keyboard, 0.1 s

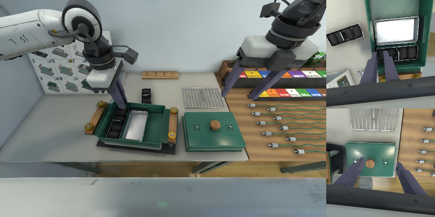R 250 283 258, 0 100 1, 99 0 -11, 84. L -154 347 271, 1 100 -1, -5 -1 -100, 16. Base. Head 0 55. Camera 1295, 0 82 57, 100 0 0

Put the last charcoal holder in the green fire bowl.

L> d12 f4 w24 q2 z10
